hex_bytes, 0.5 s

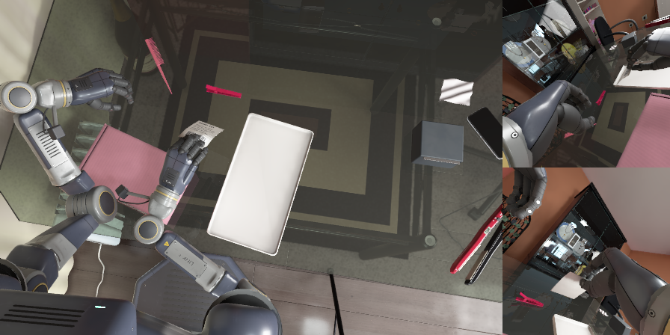R -155 960 333, 39 50 78, 22 -87 45, 0, tips 15 41 124, 21 51 125, 4 54 124, -12 49 121, -27 50 109. L -326 924 421, 31 95 9, -82 31 -48, 20, tips 15 -29 125, 21 -64 126, 4 -65 125, -13 -65 122, -27 -67 109. Base. Camera 1919, -1 96 27, 100 1 0

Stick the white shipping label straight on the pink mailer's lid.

8197FB7F2800800800FFF8137FF7F88017F17FF7FF7F47FF8008008008008008007F18167FC807802800C908008008008008008008008008008008008008008008003EFCEC81E
